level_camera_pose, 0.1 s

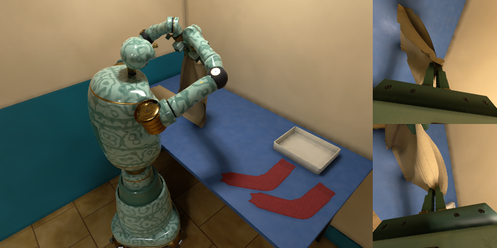R 82 551 1268, 33 86 38, 69 -50 53, 5. L 3 540 1366, 41 87 27, 65 -49 58, 8. Base. Camera 1778, -2 61 80, 100 4 0
R521638567533586538569450553005 L501635591541587527565451558008 B500500500

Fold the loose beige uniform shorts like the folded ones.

R520632566534586539569450552000 L500629591543586529564449558004
